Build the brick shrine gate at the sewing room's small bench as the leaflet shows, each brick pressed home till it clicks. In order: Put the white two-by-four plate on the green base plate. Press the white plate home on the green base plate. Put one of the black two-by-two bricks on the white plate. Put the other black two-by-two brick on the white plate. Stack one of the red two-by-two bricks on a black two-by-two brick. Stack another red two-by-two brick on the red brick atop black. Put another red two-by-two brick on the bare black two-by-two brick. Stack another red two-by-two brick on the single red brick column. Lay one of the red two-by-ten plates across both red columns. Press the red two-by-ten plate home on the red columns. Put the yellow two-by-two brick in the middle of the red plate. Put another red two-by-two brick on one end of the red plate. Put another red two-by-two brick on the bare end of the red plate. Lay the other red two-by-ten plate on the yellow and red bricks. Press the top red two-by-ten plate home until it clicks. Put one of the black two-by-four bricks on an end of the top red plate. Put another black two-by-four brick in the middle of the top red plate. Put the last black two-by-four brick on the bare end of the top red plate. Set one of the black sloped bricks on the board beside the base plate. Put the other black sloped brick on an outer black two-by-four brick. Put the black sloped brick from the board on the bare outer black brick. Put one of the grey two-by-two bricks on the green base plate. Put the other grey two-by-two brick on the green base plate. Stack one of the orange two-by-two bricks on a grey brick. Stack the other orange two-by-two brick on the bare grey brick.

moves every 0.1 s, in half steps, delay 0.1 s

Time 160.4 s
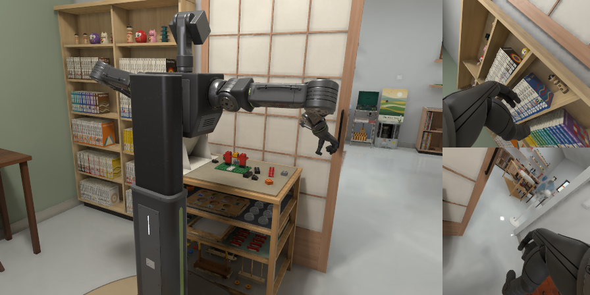C515 R617587554500600500595500532026t513513590i513566592m505537563r492533555l482533550e578520476 L396559705492571570507571430041t513488604i520434605m505434605r492467555l482467550e358508609

B505525522
B507537531
B508546539
B509553545
B510557548
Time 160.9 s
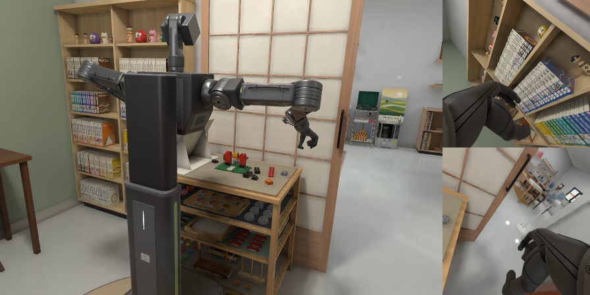C515 R597587589500600500590500544026t513513590i513566592m505537563r492534555l482533550e569520506 L359560711484571568516570431041t513488604i520434605m505434605r492467555l482467550e334508611

B510559550
B510559551
B510557549
B509552544
B508545539
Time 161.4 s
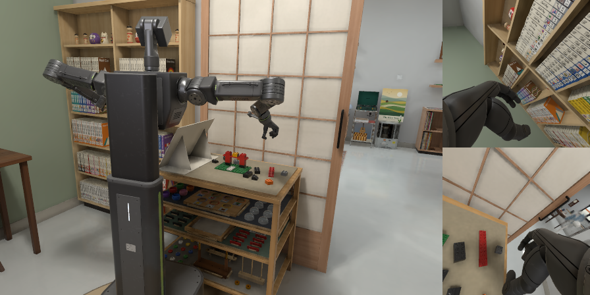C515 R559587634500600500580500559026t513513590i513566592m505537563r492534555l482533550e547520547 L303560710471571564529570435041t513488604i520434605m505434605r492467555l482467550e297508607

B507537532
B505527524
B503516514
hold
hold
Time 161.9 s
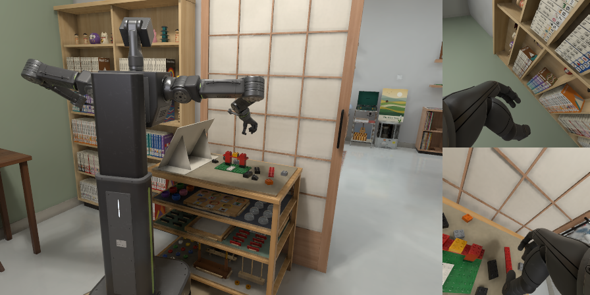C515 R542587650500600500576500566026t513513590i513566592m505537563r492534555l482533550e536520563 L280560706467571562534570438041t513488604i520434605m505434605r492467555l482467550e282508603

hold
hold
hold
hold
hold
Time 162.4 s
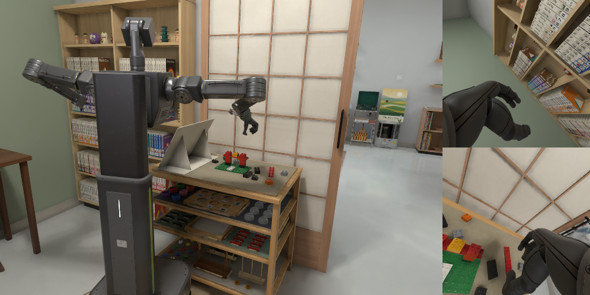C515 R542587650500600500576500565026t513513590i513566592m505537563r492534555l482533550e537520563 L281560706466571562534570438041t513488604i520434605m505434605r492467555l482467550e282508603

hold
hold
hold
hold
R504498498500504500500
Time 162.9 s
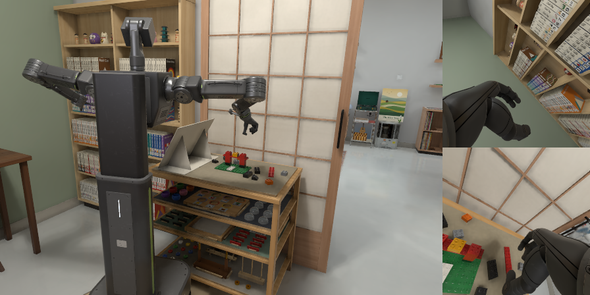C515 R543587650500600500576500565026t513513590i513566592m505537563r492534555l482533550e537520563 L281560706466571562533571438041t513488604i520434605m505434605r492467555l482467550e282508603

R512498499500510500500
R528504500500520500500
R542514501500530500500
R552526503500538500500
R558536504500542500500
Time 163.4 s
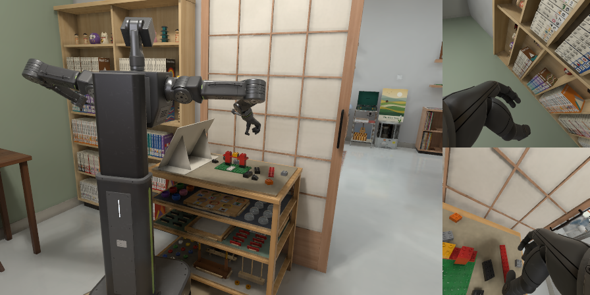C515 R549588651499600500585501552026t513513590i513566592m505537563r492534555l482533550e537524566 L281560706466571562534571438041t513488604i520434605m505434605r492467555l482467550e282508603

R562544502500546498500
R562550502500546498500
R562556502500546498500
R562562502500546498500
R564570504500548498500
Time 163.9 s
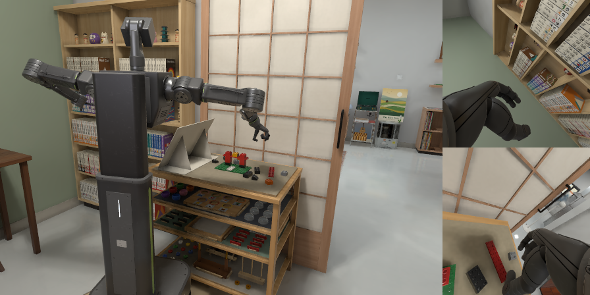C515 R563599652499600500598501521026t513513590i513566592m505537563r492534555l482533550e537535573 L281560706466571562534571438041t513488604i520434605m505434605r492467555l482467550e282508603

R564580504500548498500
R562594504500546498500
R558604502500542498500
R548610501500536498500
R534608500500526498500
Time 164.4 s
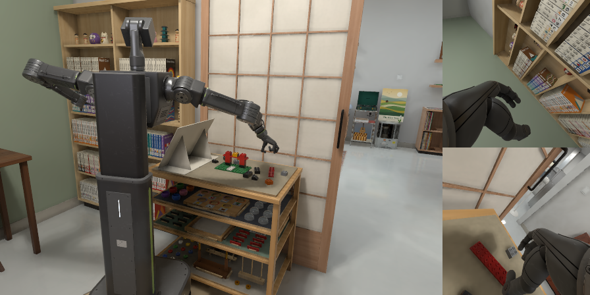C515 R576619653499600500599501487026t513513590i513566592m505537563r492534555l482533550e531551587 L281560706466571562534571438041t513488604i520434605m505434605r492467555l482467550e282508603

R520586499500516498500
R508562499
R502534500
hold
hold
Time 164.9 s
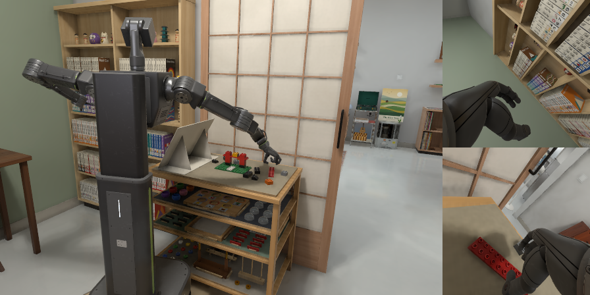C515 R578632653500600500598500480026t513513590i513566592m505537563r492534555l482533550e526558594 L281560706466571562534571438041t513488604i520434605m505434605r492467555l482467550e282508603

R502502498
hold
R500504498
R500512498
R500526498
R500548498
R498566498
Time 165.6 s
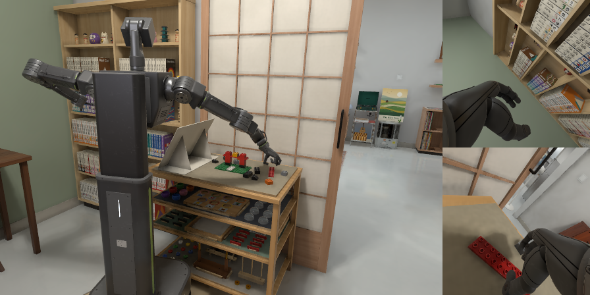C515 R578634653500600500598500480026t513513590i513566592m505537563r492534555l482533550e525560596 L281560706466571562534571438041t513488604i520434605m505434605r492467555l482467550e282508603

R500562498
R500548498
R500528500
hold
hold
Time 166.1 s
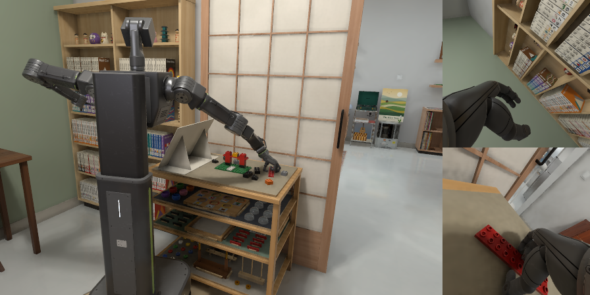C515 R578644653500600500598500480026t513513590i513566591m505537563r492534555l482533550e520565601 L281560706466571562534571438041t513488604i520434605m505434605r492467555l482467550e282508603

R500510500500502500500t501502500i500497500
Rt501504500i500495500
Ri500495501
hold
Ri501496501
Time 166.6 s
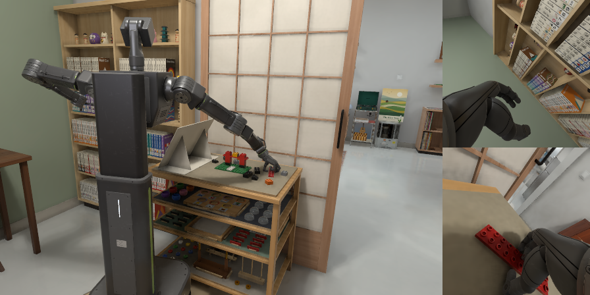C515 R578644653500600500598500479023t513515590i513564591m505537563r492534555l482533550e520565601 L280560706466571562534571438041t513488604i520434605m505434605r492467555l482467550e282508603

Ri501495501
Rt500497501
hold
Ri500495500
hold
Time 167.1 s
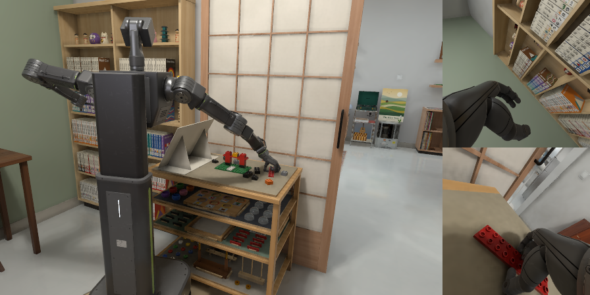C515 R579644653501600500598499479022t514515590i514562591m505537563r492534555l482533550e520565601 L281560706466571562534571438041t513488604i520434605m505434605r492467555l482467550e282508603

hold
Ri501496501
Ri501496501
hold
Ri500495500
Rt499498500
hold
Rt500501500i500498500m500500499
Rt500506499i501494498m500500497r500501498l501500498
Rt501511498i502490496r500500497
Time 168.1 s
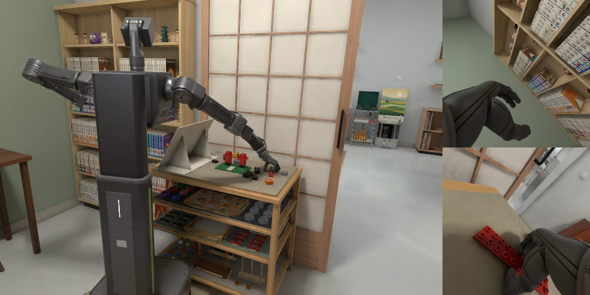C515 R579644653500600500598500479019t513516590i514558591m505537562r492534555l482533550e520565601 L281560706466571562534571438041t513488604i520434605m505434605r492467555l482467550e282508603

R498506500i502489496m500500497
R500500500t501511498i502488496m500500497r500500498l501500498
R500492500i502487496r500500498
R500482500500498500500t501510497i502487495m500500497r500500498l500500498e521478479
R496468502500496500500
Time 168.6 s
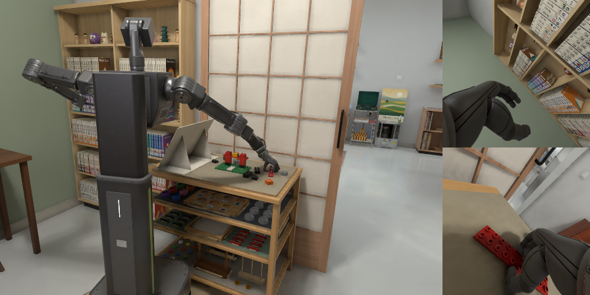C515 R578643653500600500598500480017t514518591i515557592m505537557r492534552l483533547e521564600 L281560706466571562534571438041t513488604i520434605m505434605r492467555l482467550e282508603

R484448505500488500500m500500498r500500498l500500498
R469432510502478500500m500500498r500500498
R457428515502466500500
R447432519500460502500m500500498r500501498l500501499
R438440522500456502500
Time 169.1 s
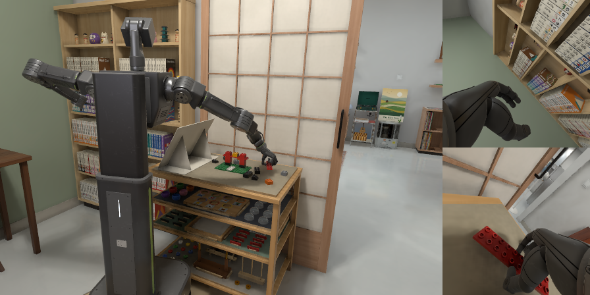C515 R573631655501600500600499494017t514518591i515557592m505537554r492533549l482533545e529555589 L281560706466571562534571438041t513488604i520434605m505434605r492467555l482467550e282508603

R436448524500456502500
R436456524500454502500
R438462524500454502500m500501499r500501499l500501499
R438466522500454502500
R438470522500456500500
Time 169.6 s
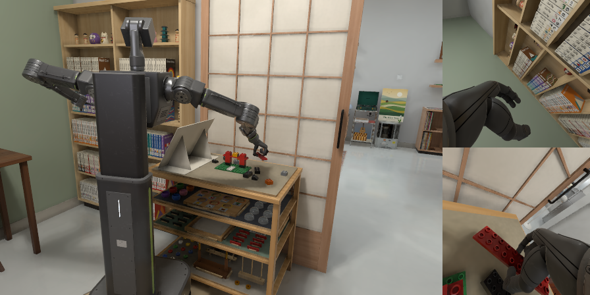C515 R559620660500600500596500528017t514518591i515557592m505538553r492535547l482534543e533549582 L281560706466571562534571438041t513488604i520434605m505434605r492467555l482467550e282508603

R438474522500456500500
R438476524500456500500
R438478524500454502500
R438482524502454502500
R440486522502456502500
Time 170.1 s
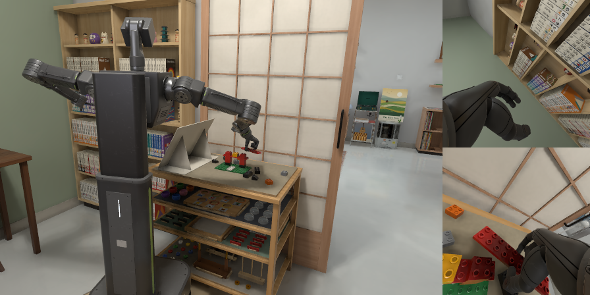C515 R545614666500600500581500558017t514518591i515557592m505538552r492535547l482535543e534546580 L281560706466571562534571438041t513488604i520434605m505434605r492467555l482467550e282508603

R440490522500456500500
R440496522500456500500
R438502524500456500500e501494508
R442516522500458502500
R449526519500462502500
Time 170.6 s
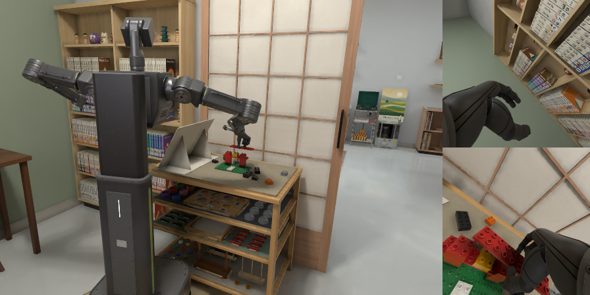C515 R532612671501600500558500582017t514518591i515557592m505538552r492535547l482535543e534546582 L281560706466571562534571438041t513488604i520434605m505434605r492467555l482467550e282508603

R465534512502474502500
R480534505502484500500
R490524501
R498512500500498500500
R500504498
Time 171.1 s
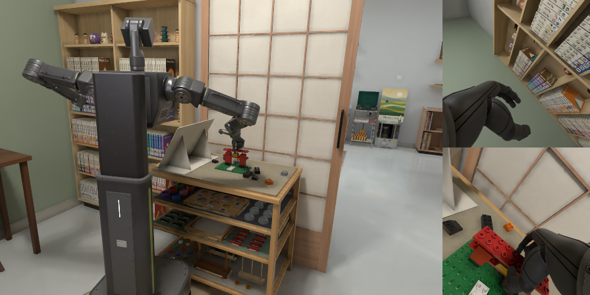C515 R526618673500600500544500590017t514518591i515557592m505538552r492535547l482535543e533548583 L281560706466571562534571438041t513488604i520434605m505434605r492467555l482467550e282508603

hold
hold
R502504500502500506500
R502506504501500510500
R502508504
R502510502
